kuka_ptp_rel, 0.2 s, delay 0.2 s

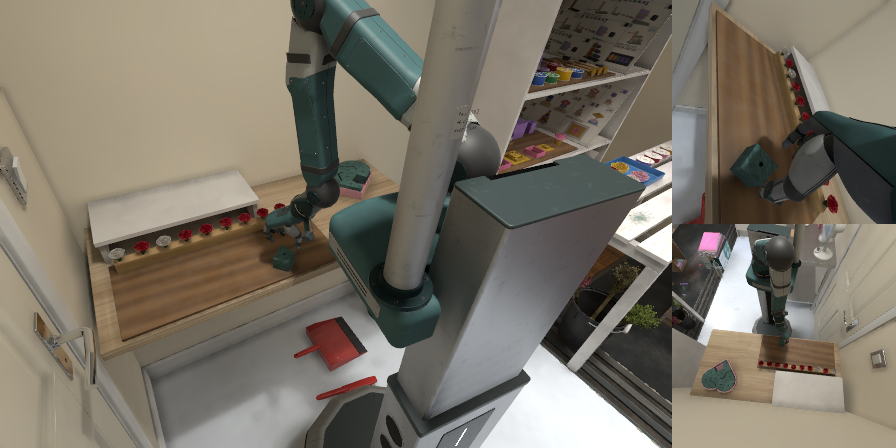R joints -32 50 139 -47 -20, 382 206 90, 15 -15 -98, 67 74 -1, 40, tips 15 9 125, 15 84 125, 7 43 74. Torso joints 833. Base. Camera -331 417 734, 70 -36 -61, -41 -91 6

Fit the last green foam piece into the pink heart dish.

PTP_REL {A1 -0.03, A2 0.13, A3 -0.15, A4 0.02, A5 0.03}
GRIP(40.1)
